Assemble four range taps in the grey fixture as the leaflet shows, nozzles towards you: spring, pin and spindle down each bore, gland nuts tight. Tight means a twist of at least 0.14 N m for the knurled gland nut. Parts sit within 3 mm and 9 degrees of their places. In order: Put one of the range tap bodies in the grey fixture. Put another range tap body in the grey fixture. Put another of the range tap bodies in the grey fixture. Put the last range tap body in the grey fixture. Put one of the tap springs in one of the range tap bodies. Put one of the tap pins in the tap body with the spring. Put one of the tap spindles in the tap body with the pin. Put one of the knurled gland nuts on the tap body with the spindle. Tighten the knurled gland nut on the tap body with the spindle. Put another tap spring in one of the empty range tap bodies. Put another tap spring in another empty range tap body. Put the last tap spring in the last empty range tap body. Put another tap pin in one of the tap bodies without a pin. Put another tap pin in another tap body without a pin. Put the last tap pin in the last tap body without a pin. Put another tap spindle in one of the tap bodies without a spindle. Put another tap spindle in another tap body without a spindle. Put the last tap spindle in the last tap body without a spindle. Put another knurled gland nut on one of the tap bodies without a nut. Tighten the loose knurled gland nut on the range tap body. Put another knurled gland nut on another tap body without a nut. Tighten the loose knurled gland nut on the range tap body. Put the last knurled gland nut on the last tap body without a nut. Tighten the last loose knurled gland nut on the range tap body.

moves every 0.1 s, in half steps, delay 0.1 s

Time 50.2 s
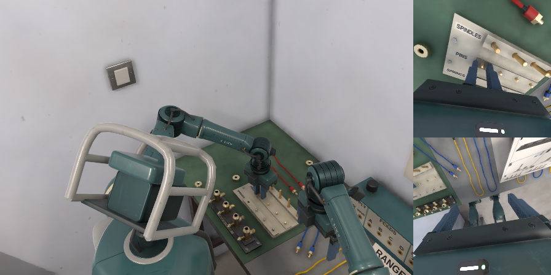C540 R552711397500600501540501408110e562680327 L528771489501600501564500423020e457692502

L500500500500500500486
hold
hold
hold
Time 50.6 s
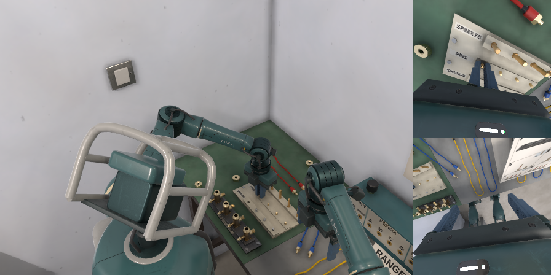C540 R552711397500600501540501408110e562680327 L528771489501600501564500423006e458692502

L500498500
L500486500
L496470500e496484500
L477456498
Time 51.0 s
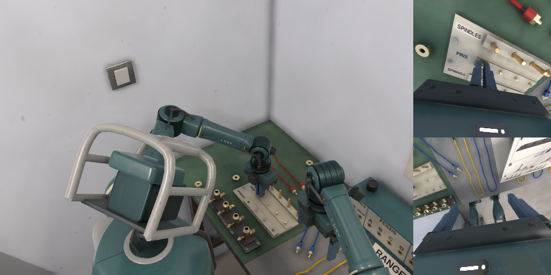C540 R552711397500600501540501408110e562680327 L528769489501600501564500423006e457692502

L455448495
L429450495
L413456493
L404462494
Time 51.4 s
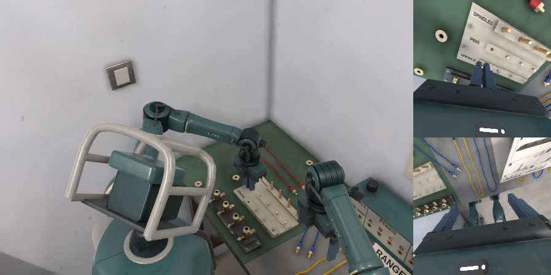C540 R552711397500600501540501408110e562680327 L516758488501600501564500423006e447688503

L404468494
L406476493
L415486492
L437500494
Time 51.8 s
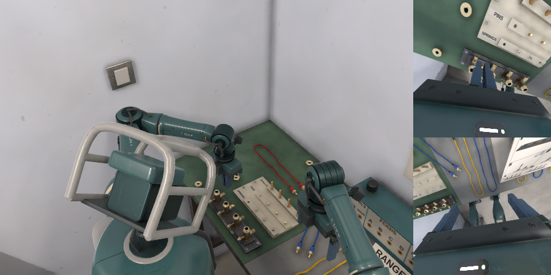C540 R552711397500600501540501408110e562680327 L497752486502600501564500423006e426691502

L463512497
L483512499
hold
hold
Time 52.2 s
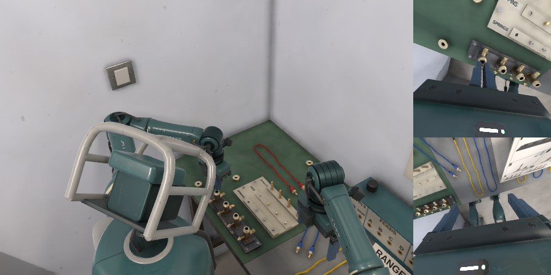C540 R552711397500600501540501408110e562680327 L490754485501600501564500423006e416693500

hold
L500504500
L500508500
L500510500
L500508500
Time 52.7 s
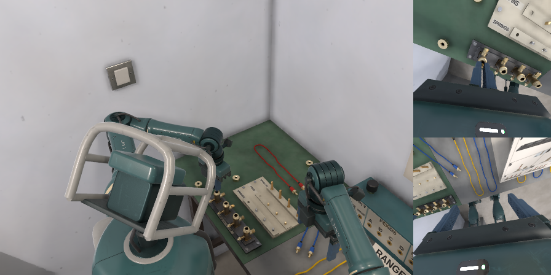C540 R552711397500600501540501408110e562680327 L490755485501600501564500423006e416693500

L500508500
L500508500
L500508500
L500508500
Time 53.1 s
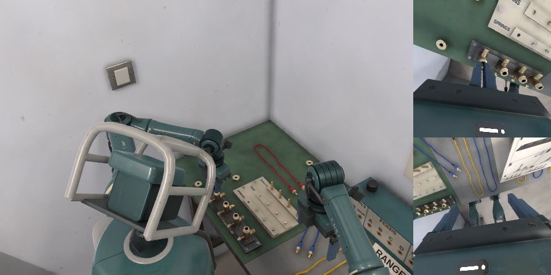C540 R552711397500600501540501408110e562680327 L490756485501600501564500423006e417693500

L500506500
L500504500
hold
hold
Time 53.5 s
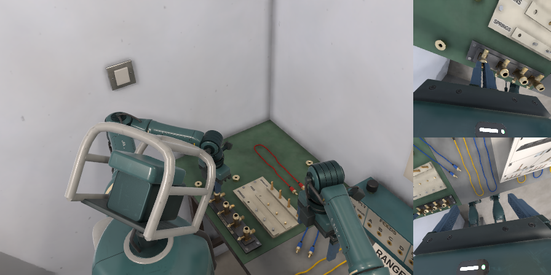C540 R552711397500600501540501408110e562680327 L490758485501600501564500423006e417693500

hold
L500500500500500500514
L500500500500500500508
hold
hold
